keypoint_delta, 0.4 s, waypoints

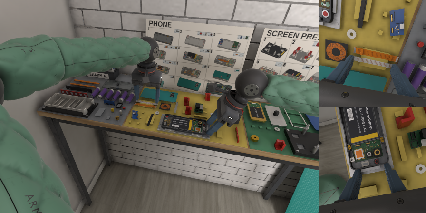R 197 469 489, -38 92 8, 21 0 98, 46. L -39 454 634, 0 100 0, -98 0 22, 75. Camera 488, 2 62 79, 100 -3 0

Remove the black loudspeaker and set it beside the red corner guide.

R489506499493495507491495498 L540482425539500491461500510
